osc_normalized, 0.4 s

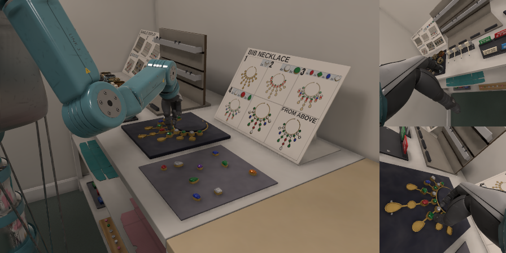R 448 -303 50, 0 0 -100, 98 21 0, 14, tips 15 27 124, 16 67 126, 6 44 75. L 373 283 238, 0 0 -100, -100 0 0, 96, tips 15 12 123, 21 -106 124, 4 -106 125. Base. Camera -297 -807 418, 80 47 -39, 51 -86 0

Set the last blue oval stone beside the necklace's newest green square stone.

[-0.376, -0.350, 0.068, -0.002, 0.002, -0.301, 0.73, 0.000, 0.000, 0.000, 0.000, 0.000, 0.000, 0.000, 0.000, 0.000, 0.000, 0.000, 0.000, 0.000, 0.000, 0.000, -1.00, 0.000, 0.000, 0.000, 0.000, 0.000, 0.000, 0.000, 0.000, 0.000, 0.000, 0.000, 0.000]
